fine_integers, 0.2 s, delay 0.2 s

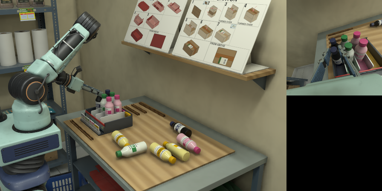R 461 330 163, 86 0 -52, -1 -100 -1, 32. Base. Camera -231 -1136 726, 53 78 -34, 83 -56 -1
46079,33015,16277,-27321,211,-15402,3228,0,0,0

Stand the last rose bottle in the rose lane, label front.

45240,32896,18702,-27416,343,-15286,3222,-4,-6,0
